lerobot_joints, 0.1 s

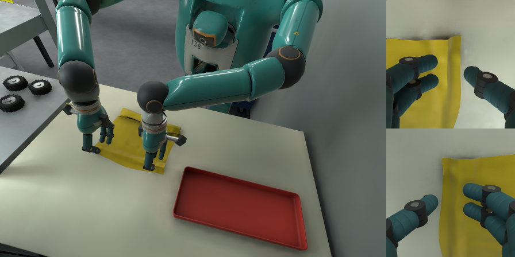R joints 81 40 -78 67 83 -73 -146, 577 -159 46, 10 2 -100, -98 -18 -10, 26, tips 0 -22 146, 12 21 147, -12 21 147. L joints 84 22 -77 62 -103 78 68, 550 16 47, 11 2 -99, 98 18 11, 27, tips 0 23 145, 12 -21 147, -12 -20 147. Torso joints 487. Base. Camera 779 182 552, -61 -18 -77, -40 91 11
{"right_j1.pos": 80.7, "right_j2.pos": 39.6, "right_j3.pos": -78.2, "right_j4.pos": 67.1, "right_j5.pos": 83.3, "right_j6.pos": -72.8, "right_j7.pos": -145.8, "right_grip.pos": 20, "right_thumb_x.pos": 0.0, "right_thumb_y.pos": -22.0, "right_thumb_z.pos": 145.5, "right_index_x.pos": 11.5, "right_index_y.pos": 20.7, "right_index_z.pos": 146.9, "right_middle_x.pos": -11.5, "right_middle_y.pos": 21.0, "right_middle_z.pos": 146.6, "left_j1.pos": 84.3, "left_j2.pos": 21.6, "left_j3.pos": -77.1, "left_j4.pos": 61.8, "left_j5.pos": -102.9, "left_j6.pos": 77.8, "left_j7.pos": 68.4, "left_grip.pos": 21, "left_thumb_x.pos": 0.0, "left_thumb_y.pos": 22.7, "left_thumb_z.pos": 145.2, "left_index_x.pos": 11.5, "left_index_y.pos": -21.5, "left_index_z.pos": 146.5, "left_middle_x.pos": -11.5, "left_middle_y.pos": -20.4, "left_middle_z.pos": 146.8, "t1.pos": 487.2, "forward.pos": 0.0, "left.pos": 0.0, "turn_left.pos": 0.0}

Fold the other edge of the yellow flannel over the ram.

{"right_j1.pos": 80.9, "right_j2.pos": 39.9, "right_j3.pos": -77.7, "right_j4.pos": 65.1, "right_j5.pos": 86.2, "right_j6.pos": -76.3, "right_j7.pos": -148.8, "right_grip.pos": 20, "right_thumb_x.pos": 0.0, "right_thumb_y.pos": -21.9, "right_thumb_z.pos": 145.6, "right_index_x.pos": 11.5, "right_index_y.pos": 20.6, "right_index_z.pos": 146.9, "right_middle_x.pos": -11.5, "right_middle_y.pos": 20.9, "right_middle_z.pos": 146.7, "left_j1.pos": 83.9, "left_j2.pos": 23.2, "left_j3.pos": -75.9, "left_j4.pos": 62.7, "left_j5.pos": -100.1, "left_j6.pos": 79.8, "left_j7.pos": 66.7, "left_grip.pos": 21, "left_thumb_x.pos": 0.0, "left_thumb_y.pos": 23.2, "left_thumb_z.pos": 145.2, "left_index_x.pos": 11.5, "left_index_y.pos": -22.0, "left_index_z.pos": 146.5, "left_middle_x.pos": -11.5, "left_middle_y.pos": -20.7, "left_middle_z.pos": 146.8, "t1.pos": 487.0, "forward.pos": 0.1, "left.pos": 0.1, "turn_left.pos": 0.0}
